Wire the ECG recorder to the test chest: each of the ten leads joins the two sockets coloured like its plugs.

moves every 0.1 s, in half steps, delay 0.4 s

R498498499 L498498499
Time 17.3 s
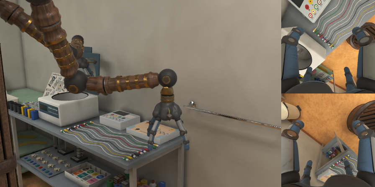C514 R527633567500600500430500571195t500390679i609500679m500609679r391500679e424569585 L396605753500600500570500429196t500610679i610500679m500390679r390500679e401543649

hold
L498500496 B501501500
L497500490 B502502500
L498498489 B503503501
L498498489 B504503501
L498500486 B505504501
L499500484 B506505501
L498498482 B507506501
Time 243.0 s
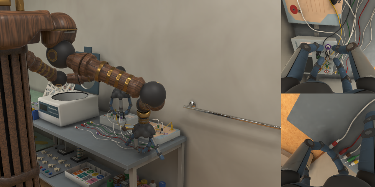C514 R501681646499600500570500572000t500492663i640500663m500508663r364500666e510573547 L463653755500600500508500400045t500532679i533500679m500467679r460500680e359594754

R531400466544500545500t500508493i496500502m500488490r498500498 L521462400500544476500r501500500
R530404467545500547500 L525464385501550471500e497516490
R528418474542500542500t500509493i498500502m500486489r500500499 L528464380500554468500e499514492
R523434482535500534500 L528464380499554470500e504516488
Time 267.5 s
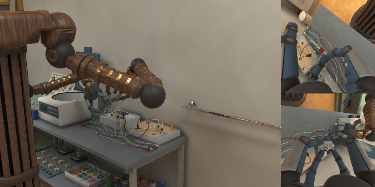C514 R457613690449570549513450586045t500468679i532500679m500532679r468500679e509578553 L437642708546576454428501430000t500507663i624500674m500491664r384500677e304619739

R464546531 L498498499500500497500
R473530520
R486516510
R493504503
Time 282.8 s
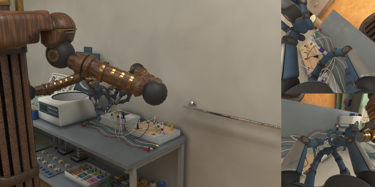C514 R455623700448570549513450586045t500468679i533500679m500533679r467500679e512580565 L444639710552571451431500427000t500507664i616500677m500492664r385500677e307618741

hold
R498500499
hold
hold
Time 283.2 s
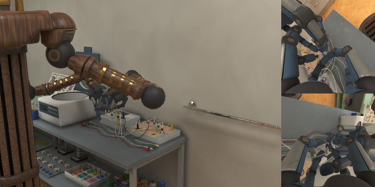C514 R449631706448570549513450586045t500468679i533500679m500533679r467500679e510584570 L444639710552570451431500427000t500507664i616500677m500492664r385500677e307618741

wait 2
Rt500504500i495500500m500496500r504500500
Rt500505500r505500500
R499500502501502498500t500505500i495500500m500495500r505500500
R499502502t500505500i494500500m500495500r505500500
Rt500505500i495500500m500495500r505500500e504494505
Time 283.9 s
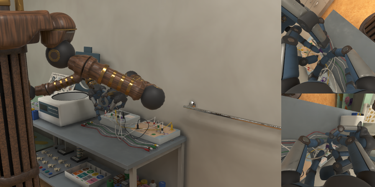C514 R449631706449570549513450586045t500468679i533500679m500532679r467500679e510584570 L444639710552570451431500427000t500507664i616500677m500492664r385500677e307618741

Rt500505500i494500500m500495500r505500500
Rt500505500i494500500m500495500r505500500
Rt500505500i494500500m500495500r505500500
Rt500505500i494500500m500495500r506500500
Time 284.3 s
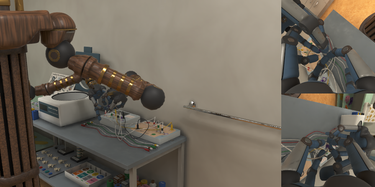C514 R449632706449571550514450585032t500475679i526500679m500527679r473500679e511584570 L444639710552570451431500427000t500507664i616500677m500492664r385500677e307618741

Rt500505500i494500500m500495500r506500500
Rt500505500i494500500m500494500r506500500
Rt500501500i493500499m500494500r506500500
Rt500499499i493500499m500494499r506500499
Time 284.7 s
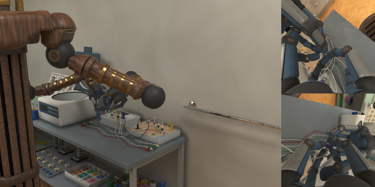C514 R449632706450571550513450585020t500481679i519500680m500521679r479500679e511583570 L444639710552570451431500427000t500507664i616500677m500492664r385500677e307618741

Ri498500499m500494500r501500499
Rt500508496i488500493m500490494r512500493
Rt500522487i468500477m500470478r533500477
Rt500533476i453500458m500456459r548500459
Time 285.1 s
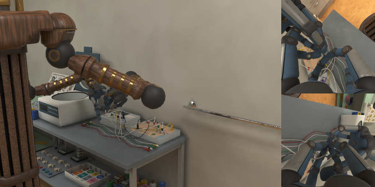C514 R449632706450571550513450585011t500484679i514500680m500515680r484500680e511583570 L444639710552570451431500427000t500507664i616500677m500492664r385500677e307618741

Rt500536472i449500451m500452453r552500451
hold
Rm500453455r551499452
Lt500485487m500522480
Ri450499452 Lt500495496m500508494
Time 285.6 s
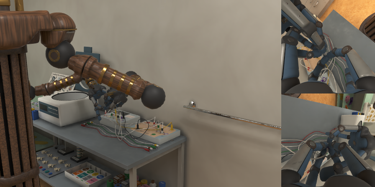C514 R449632706450571550513450585005t500487677i511501679m500511678r486501679e511583570 L444639710552570451431500427000t500507664i616500677m500492664r385500677e307618741

Lt500501500m500499500
Lt500502500
R498498499 Lt500502500m500498500
Lt500503500m500497500
Lt500505500i506500497m500493500r494500497
Lt500506499i517500491m500493499r483500491
Li517500490r480500488
Li516500489m500498500r481500488
Li515500489r486500490
